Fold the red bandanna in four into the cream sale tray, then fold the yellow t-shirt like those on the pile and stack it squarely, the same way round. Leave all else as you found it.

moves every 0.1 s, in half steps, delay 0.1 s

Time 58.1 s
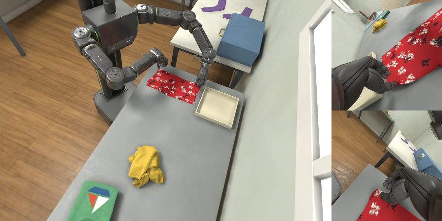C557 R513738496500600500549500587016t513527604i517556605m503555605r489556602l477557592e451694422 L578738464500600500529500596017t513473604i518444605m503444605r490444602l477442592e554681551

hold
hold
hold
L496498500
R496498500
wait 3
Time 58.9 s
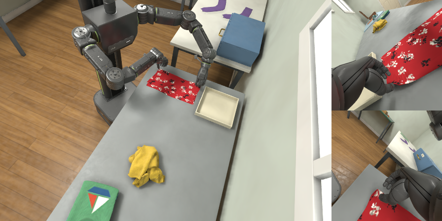C557 R513738496500600500548500587020t512523605i517555605m503556605r489556602l477558592e451694422 L578738464500600500530500596020t513477604i518444605m503444605r490444602l477442592e554681551

R497496473502502499500t500501500i500499500m500498500r500499500l500499500 L480494485t500499500i500502500m500502500r500502500l500502500
R494494448502504499500t501505499r500497500l500497500 L464492468498498501500t500496500m500501500r500503500l500504500
R493492429503504497500t500503500m500498500r500498500 L451490454496496502500t501485496i499507498m500504499r500503500l500503500
R490494423503504497500t501505499i500499500r500497500l500497500 L447492449496494500500t500497500i500503500m500503500r500503500l500503500e501490473
R488498424504504498500t501512497i500494499m500497499 L450496450496496500500t500496499i500502500m500502500
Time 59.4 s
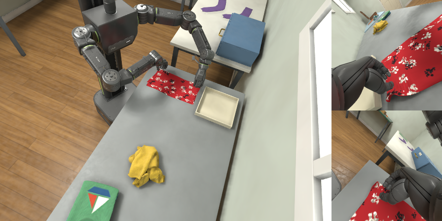C557 R512737488501600501550498587015t513526604i517554605m503554605r489554602l477555592e447695419 L572737459500600499528501596009t513469603i517449604m503447605r490447602l477445592e554681549

R489502426t500499500i500499500m500499500 L450502452496496502500t501491497i500505499m500503499r500501500
R488512429502502499500t500507498i500497499m500497499 L453512453t500503501i500499500m500499500
R489524431t499494502i500501501m500499501 L454522455t500495499i500503499m500502500
R488538433t500502500i500499500m500499500 L456536454t499508503i500497501m500499501
R489544439t501508497i500495499m500498499 L458542459t500499500i500501500
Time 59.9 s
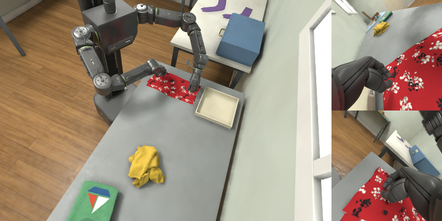C557 R510739473502600503551496586008t513531603i517551605m503551605r489552602l477554592e437696413 L563740449499600497526503597004t513467602i518451604m503449605r490448602l477446592e553681543

R490534457t500497501i501500500m500501500e476514491 L470534472t499506502i500497501
Rm500501501e489502494 L482518484e497504479
Ri500503501m500501501
hold
hold
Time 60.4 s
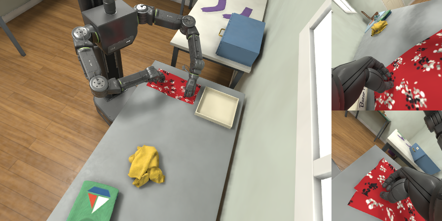C557 R509745466502600503551496586011t513528605i518551605m503552606r489552602l477554592e432699411 L558745444499600497526503597011t512472604i518448605m503448605r490448602l477446592e553683538

L498498501
R498502501 L498500501
R498504501 L498502501
R498506501 L498504501
R498508501 L497506499
R497506499
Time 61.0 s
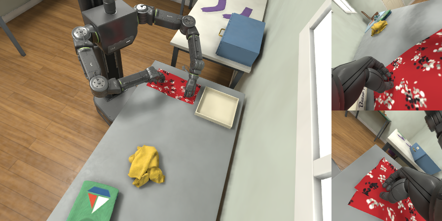C557 R509746466502600503551496586011t513528605i517551605m503552605r489552602l477554592e432699411 L559746444499600497526504597012t512472604i518448605m503448605r490448602l477446592e553683538

R496504495 L494502496
R494502492 L493502494
R493500490t500499500 L494502492
R493500490t500498500 L493502490t501500500
R493500490t500497500 L493502490
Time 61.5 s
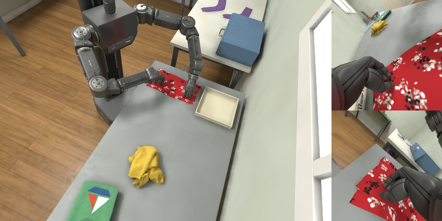C557 R509746465502600503551496586010t513529604i517551605m503552605r489552602l477554592e431699411 L558746443499600497526504596012t512473604i518448605m503448605r490448602l477446592e552683537

R494500492 L494502492
R494500492 L494502492
R495500493t500497501 L495502493t501500500
R496500495
hold
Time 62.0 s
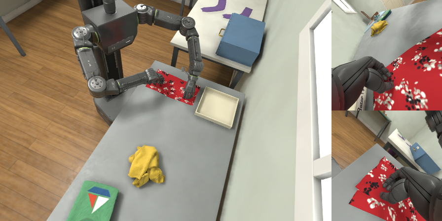C557 R508746463502600503551496586012t513527604i517551605m503552605r489552602l477554592e430699410 L557746441499600497526503596013t512473604i518448605m503448605r490448602l477446592e552683535

L496502500
Lt501499500
hold
R497496499t500497501 L496498502
R497476497500504500500 L494476507
R496454495500508500500t500496500i500501500m500501499r500501500l500501500 L492454512500498500500t501501500i500499500m500499500r500499500l500499500
R494448496500520500500t500499500m500501500 L488446518499494498500t500501500
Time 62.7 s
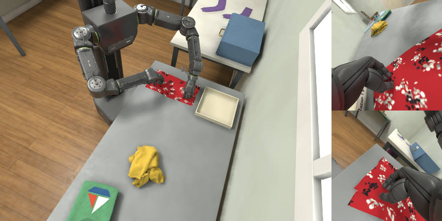C557 R508744462502600503552496585014t513525605i517551605m503552605r489552602l477554592e430699410 L557745442499600497526503597012t513473604i518448605m503448605r490448602l477446592e552683535

R495458498500530500500i500502500m500502500r500502500l500502500 L486458522499490498500t500502500i500498500m500498500r500498500l500498500
R496470500500538500500 L484470524500488500500t499502500
R497478499500542500500i500502500m500502500r500502500l500502500 L483480525500486500500t499502500i500498500m500498500r500498500l500498500e502474525
R497482499500544500500 L482482528501486502500l500498500e502470523
R496484502500544500500t500499499i500502500m500502500r500502500l500502500 L480484529500486500500t500502500i500498500m500498500r500498500l500498500e501474528
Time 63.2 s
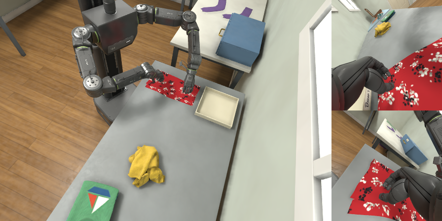C557 R507737462502600502571497571017t513524605i517554605m503554605r489554602l477556592e427694407 L554737446500600496519504598017t513475604i518446605m503446605r490446602l477444592e553677541

R496486500500544500500 L479484531500486500500e500476530
R496486502500544500500t500498500i500502500m500502500r500502500l500502500 L479486531500486500500t500502500i500498500m500498500r500498500l500498500
R496486502500544500500t500498500 L480488533501486502500
R495488502500544500500t500498500i500502500m500502500r500502500l500502500e499494498 L478488534503486501500t500502500i500498500m500498500r500498500l500498500
R495488502500544500500t500498500e502496499 L476488535502486499500
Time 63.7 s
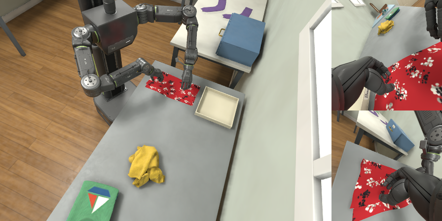C557 R507734462502600501589497545021t512522604i518556605m503556605r489557602l476558592e425692406 L551734452500600496508504600022t512478604i518443605m503444605r490443602l477441592e553672548

R494490501500544500500t500498500i500502500m500502500r500502500l500502500e505500502 L475490537502486499500t500502500i500498500m500498500r500498500l500498500
R495490502499542498500e508502503 L473490538500486500500
R495492502499542498500t500498500i500502500m500502500r500502500l500502500 L472492541500486500500t500502500i500498500m500498500r500498500l500498500
R495492502500542500500 L470492542500486500500
R495492502500544500500t500498500i500502500m500502500r500502500l501502500 L470494542500486500500t500502500i500498500m500498500r500498500l500498500
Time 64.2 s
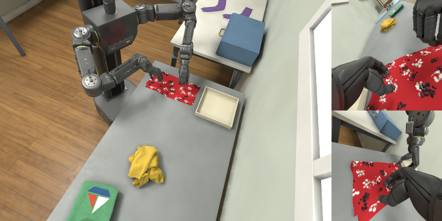C557 R506733462503600500599497516026t512520604i518559605m503559605r489560602l476561592e426692406 L546733460500600497498503600026t512480604i518441605m503441605r490441602l477439592e553669556

R495494502500544500500e523490507 L469494544501486502500
R493494503500544500500t500498500i500502500m500502500r500502500l500502500e527474508 L468494547501486502500t500503500i500498500m500498500r500498500l500498500
R493496503500544500500e529466507 L466496548502488499500
R493496503500544500500t500497500i500502500m500502500r500502500l500502500e533462510 L465496550502488499500i500498500m500498500r500498500l500498500
R493496503500544500500e536456512 L465498550502486499500
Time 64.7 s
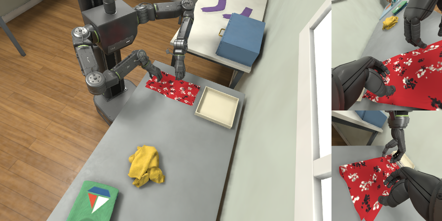C557 R505732463503600500599497485031t512518604i518561605m503561605r489562602l477563592e430689408 L540732470501600497488503599032t512483604i518438605m503438605r490438602l477437592e552670565

R493496503500542500500i500502500m500502500r500502500l500502500e540440517 L464498551501486502500t501502500i500498500m500498500r500498500l500498500
R493498503500542500500e541420519 L461498555500486500500
R493498503500540500500e545410528 L462498554500486500500
R494498501498530501500e535430524 L471498539t500501500
hold
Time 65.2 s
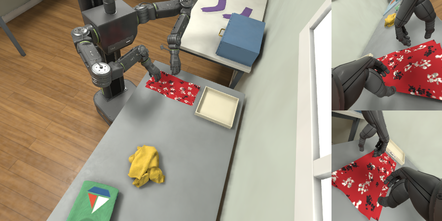C557 R504731463502600499590498456035t512516604i518563605m503564605r489564602l477565592e439676411 L533731481501600497478503598036t513485604i518436605m503436605r489436602l477435592e549672575

hold
hold
hold
hold
hold
L498498501
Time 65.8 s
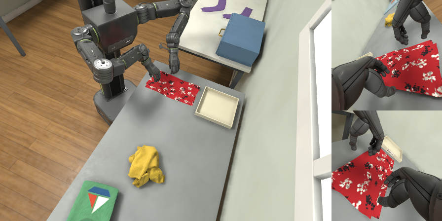C557 R504731463502600499588498452035t512516604i518563605m503564605r489564602l477565592e441671413 L532732482501600497477503597036t513485604i518436605m503436605r489436602l477435592e549673577

L499500503
hold
hold
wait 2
B502498504
B507490514
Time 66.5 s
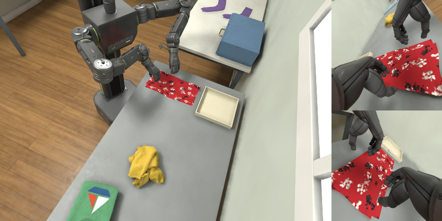C557 R504731463502600499588498452035t512516604i518563605m503564605r489564602l477565592e441671413 L532732483501600497477503597036t513485604i518436605m503436605r489436602l477435592e548673577

B515480529
B523471543
B529463555
B534458563
B537455569
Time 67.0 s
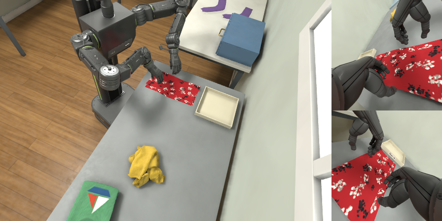C557 R509731458502600499593498464035t512516604i518563605m503564605r489564602l477565592e453671400 L535732481501600498465503594036t513485604i518436605m503436605r489436602l477435592e539673576

B538454570
B537455568
B534458563
B529464555
B523471543
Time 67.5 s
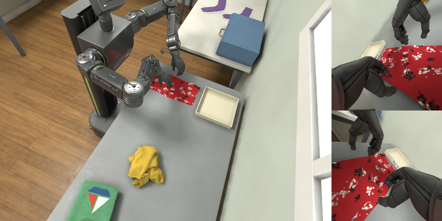C557 R522731450502600500599498489035t512516604i518563605m503564605r489564602l477565592e483671380 L541732478502600498442503582036t513485604i518436605m503436605r489436602l477435592e520673572

L497498503500500500500 B516480529
B507491514
L497498503
hold
hold
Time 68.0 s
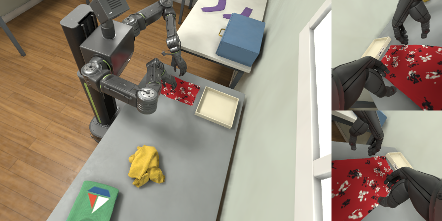C557 R527731448502600500600498498035t512516604i518563605m503564605r489564602l477565592e495671374 L543732478502600498435502576036t513485604i518436605m503436605r489436602l477435592e514673570

hold
hold
hold
hold
R499514503e503492507 L497512497
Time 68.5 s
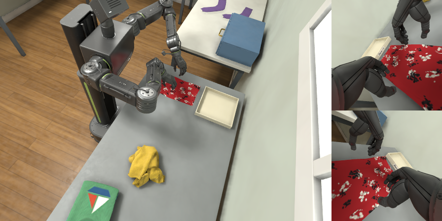C557 R527731448502600500600498498035t512516604i518563605m503564605r489564602l477565592e495671374 L543732478502600498435502576036t513485604i518436605m503436605r489436602l477435592e514673570

R502528505e508488518 L497528493
R505540507e511486526 L497540488
R505544507e512484527 L499542487
R505546507e513484529 L497542488
R505542507e512486527 L495542489
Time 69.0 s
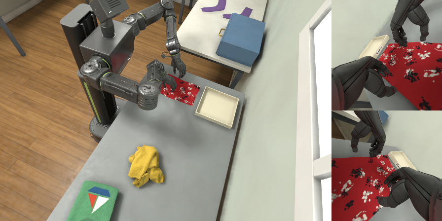C557 R528736449502600500600498498035t512516604i518563605m503564605r489564602l477565592e496669378 L543736477501600498435502576036t513485604i518436605m503436605r489436602l477435592e516674568

R504536505e510494524 L496536491
R501528502 L498530495
R500522500 L497522497
R497518499 L497516499
R497514499 L497514499
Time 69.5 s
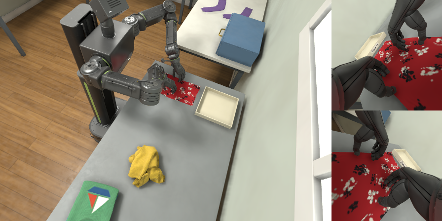C557 R529744450502600500600498498035t512516604i518563605m503564605r489564602l477565592e498668382 L543745475501600498435502576036t513485604i518436605m503436605r489436602l477435592e519677565

R497510499 L497510499
R497506499
Rt501499500
hold
Rt501503500i500499500m500499500r500495500l500495500 Lt501497500i500501500m500501500r500504500l500504500
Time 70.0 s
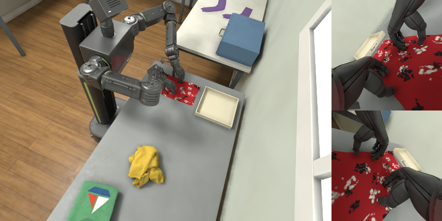C557 R529746450502600500600498498035t512516604i518563605m503564605r489564602l477565592e499670382 L543746475502600498435502576036t512485604i518436605m503436605r489436602l477435592e519678565

Rt501510499i500495499m500497499r500494500 Lt501488498i500506499m500503499r500506500l500505500
Rt502517497i500491499m500495499l500495500 Lt502479495i500510498m500506498r500505500
Rt502519495i500491498m500495498r500497500 Lt502477494i500511498m500506499r500503500l500503500
Rt502520494i500489498m500493499r500497500l500497500 Lt503478492i499512497m500508498r500503500l500503500
Rt501510497i500493499r500496500l500496500 Lt501489497i499508499m500506500r500504500l500504500
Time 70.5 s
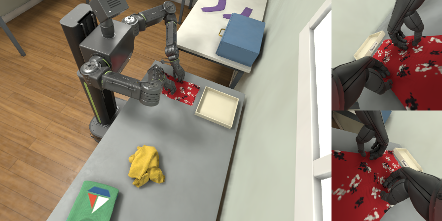C557 R529747450502600500600498498012t514532601i518555604m503559604r489558602l477560592e499670382 L543747475502600498435502576009t514465600i518446603m503442604r489442602l476440592e519678565

Rt500500501i500498500m500497500r500496500l500496500 Lt500500501i500503500m500504500r500505500l500505500
Rt498480506i500509502m500504502r500503500l500503500 Lt499505503i500500501m500502501r500505500l500505500
Rt498483505i500507502m500503502r500503500l500502500 Lt499506503r500504500l501504500
Ri500506502 Lt499507503i500498501m500501501r500501500l501501500
Rt499492502i500503502m500502502 Lt499510503i500496501m500499501r500497500l500497500
